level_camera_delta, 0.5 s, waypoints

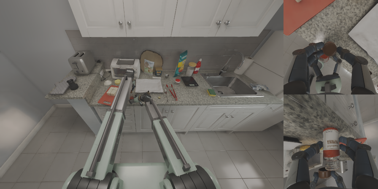R -99 734 678, -58 64 50, -66 0 -75, 40, tips 0 -28 145, 12 29 146, -12 29 146. L -115 647 723, -9 98 20, 78 -5 62, 32, tips 0 24 145, 12 -25 146, -12 -25 146. Camera 1689, 0 70 72, 100 0 0

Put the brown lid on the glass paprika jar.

R500500500500501500482t500514496i500491498m500491498 L513501460501454503485t500490497i500509497m500508498
